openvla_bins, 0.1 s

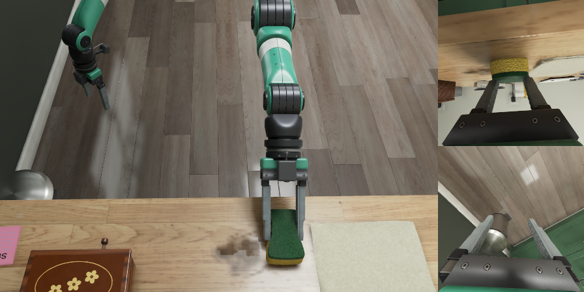R -395 -152 1304, 0 61 79, 76 51 -39, 80. L 117 160 733, 0 100 -2, 100 0 1, 47. Camera 1612, 1 -61 -79

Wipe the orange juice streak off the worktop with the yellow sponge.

128 128 128 128 128 128 255 128 123 121 126 129 128 147
